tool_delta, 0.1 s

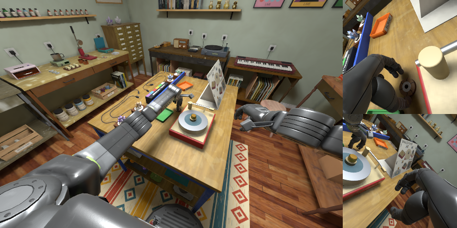R 287 352 325, 4 95 30, 1 -30 95, 36, tips 15 21 124, 24 72 125, 6 73 125, -10 40 66, -21 39 60. L 54 543 666, 0 100 1, -25 1 -97, 51, tips 15 -14 124, 24 -80 126, 6 -80 125, -10 -40 66, -21 -40 59. Base. Camera 577, 0 68 73, 100 0 0

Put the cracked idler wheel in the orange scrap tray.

R500500500500500500501t500500500i500500500m500500500r500500499l501500499 L500501515500500500499t500500500i500500500m500500500r500500500l500500499 B500500500
